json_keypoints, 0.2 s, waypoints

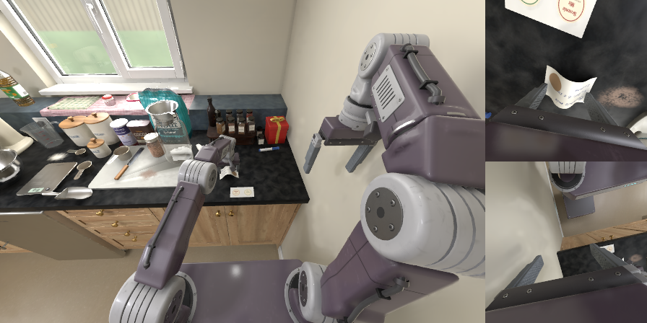R 321 -252 1278, 0 0 -100, 0 100 0, 110. L 635 56 927, 29 3 -96, -11 99 0, 87. Camera 23 -4 1607, 71 -2 -71, -3 -100 0
{"right": {"points": [321.1, -251.7, 1398.2, 320.9, -316.6, 1278.1, 320.9, -186.6, 1278.3]}, "left": {"points": [600.4, 52.7, 1042.0, 629.2, 109.8, 927.2, 640.9, 3.2, 927.1]}}

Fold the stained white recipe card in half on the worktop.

{"right": {"points": [320.9, -251.6, 1398.3, 320.8, -316.5, 1278.3, 320.8, -186.5, 1278.3]}, "left": {"points": [600.6, 52.2, 1045.9, 630.1, 104.4, 931.1, 640.7, 7.7, 931.1]}}
